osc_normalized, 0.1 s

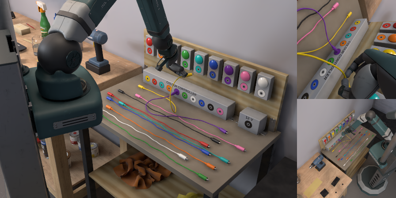R 596 252 1013, 63 -33 -71, 9 93 -35, 0, tips 17 36 107, 19 54 108, 7 45 62. Base. Camera -62 -852 1656, 35 79 -51, 91 -41 -1

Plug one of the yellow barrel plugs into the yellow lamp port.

[-0.053, 0.149, 0.018, -0.026, 0.018, 0.086, 0.99, -0.001, -0.006, 0.004, 0.000, 0.006, 0.004, 0.000, 0.000, 0.000, 0.000, 0.000, 0.000]
